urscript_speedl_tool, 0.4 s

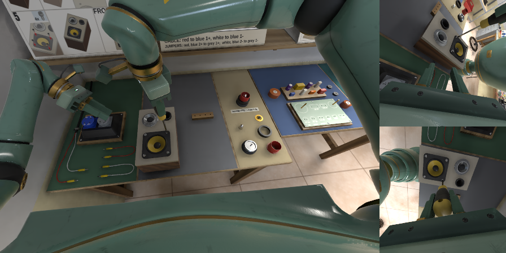R -90 319 254, 0 100 0, -51 0 86, 31. L -299 410 295, 72 67 -19, 27 -52 -81, 40. Base. Head -5 59. Camera 596, 0 86 51, 100 0 0

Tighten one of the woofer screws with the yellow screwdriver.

speedl(in_tool([-0.003, 0.005, 0.003, 0.00, -0.01, 2.12]), a=5) # right
rq_move(253) # right
speedl(in_tool([0.000, 0.000, 0.000, 0.00, 0.00, 0.00]), a=5) # left
rq_move(163) # left
set_base([0.000, 0.000, 0.000])
set_head([0.00, 0.00])
